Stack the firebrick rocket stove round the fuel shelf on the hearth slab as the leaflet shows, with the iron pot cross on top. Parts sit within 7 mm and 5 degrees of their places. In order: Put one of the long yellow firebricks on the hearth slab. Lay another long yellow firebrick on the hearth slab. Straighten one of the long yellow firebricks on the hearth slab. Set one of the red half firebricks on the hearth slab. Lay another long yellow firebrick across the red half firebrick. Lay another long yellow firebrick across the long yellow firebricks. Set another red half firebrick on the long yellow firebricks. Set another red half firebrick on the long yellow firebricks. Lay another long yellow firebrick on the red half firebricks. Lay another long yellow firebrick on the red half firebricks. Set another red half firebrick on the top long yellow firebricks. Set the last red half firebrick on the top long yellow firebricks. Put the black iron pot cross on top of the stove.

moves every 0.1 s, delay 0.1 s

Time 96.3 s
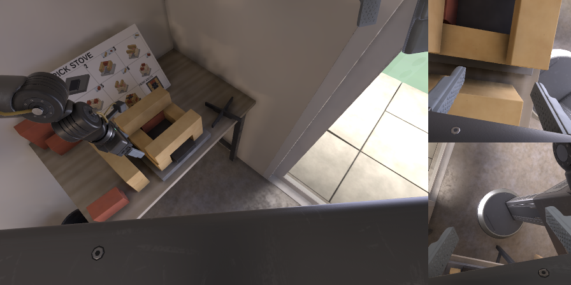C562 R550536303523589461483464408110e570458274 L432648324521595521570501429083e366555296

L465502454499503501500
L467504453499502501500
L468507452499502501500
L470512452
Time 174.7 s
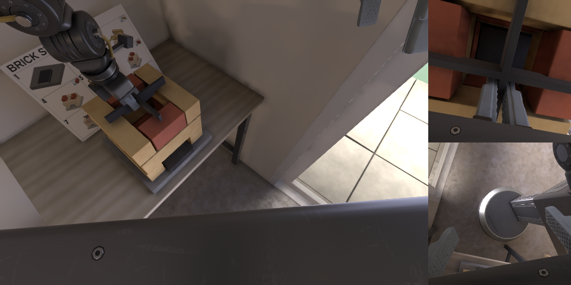C562 R550536303524589461483464408110e571458274 L447610336511599512574500433008e385523309

L501502499
hold
hold
hold
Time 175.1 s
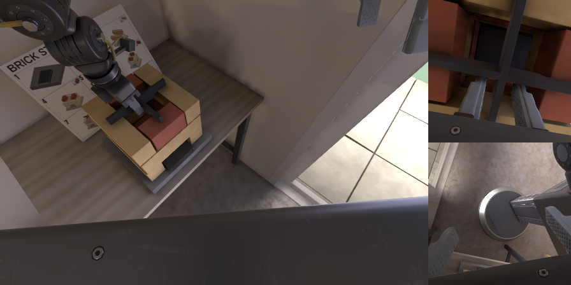C562 R550536303523589461483464408110e570458274 L447611336511599512574500433032e385523309

L500495500
L500488500
L500477500e501481494
L500467499500500500540
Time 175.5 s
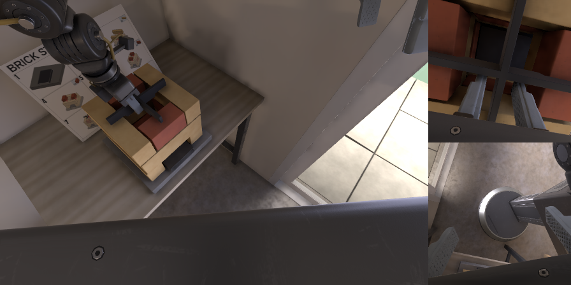C562 R550536303524589461483464408110e571458274 L447608336511599512574500433032e385520308

L498458497501500499540
L495453494502500498540
L490455489503500497540
L486460485505500496540
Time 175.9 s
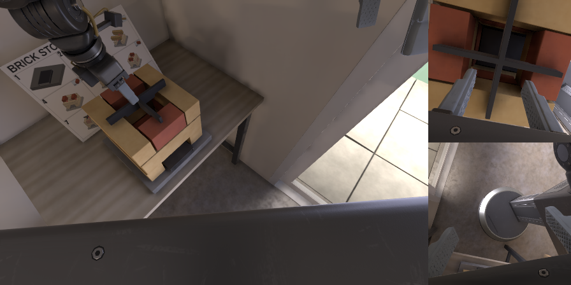C562 R550536303524589461483464408110e571458274 L446594335512598513574500433065e382512303

L486470484505500495531
L487478486504500496500
L491486490503500497500
L495491494502500498500
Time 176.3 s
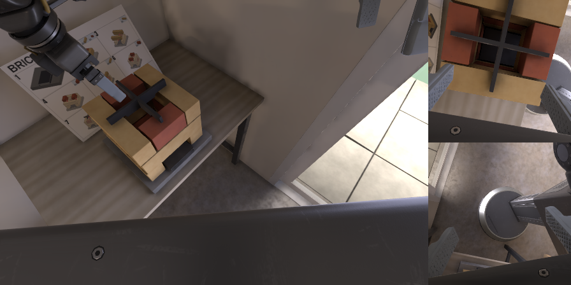C562 R550536303524589461483464408110e571458275 L440580329518596521574500433110e371507290

L498496497
hold
hold
hold
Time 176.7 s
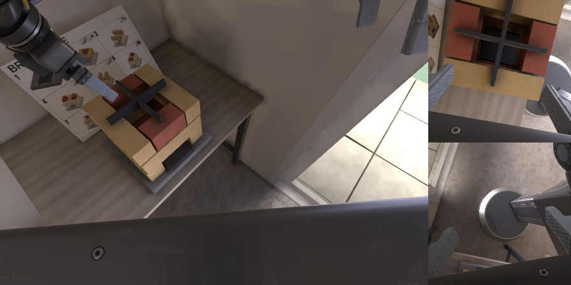C562 R550536303523589461483464408110e571458275 L439578328520596522574500433110e370508288

hold
hold
hold
hold
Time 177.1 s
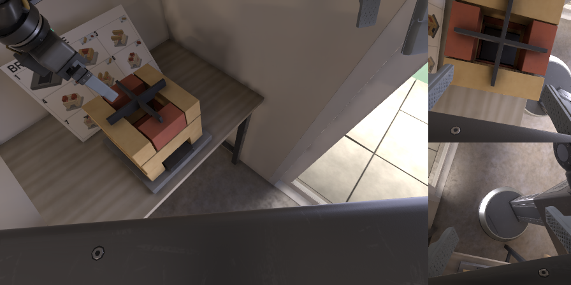C562 R550536303524589461483464408110e571458275 L439578328519596522574500433110e370508288

hold
hold
hold
hold
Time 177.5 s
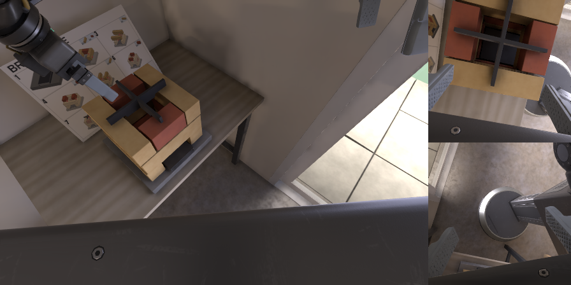C562 R550536303524589461483464408110e571458275 L439578328519596522574500433110e370508288

done
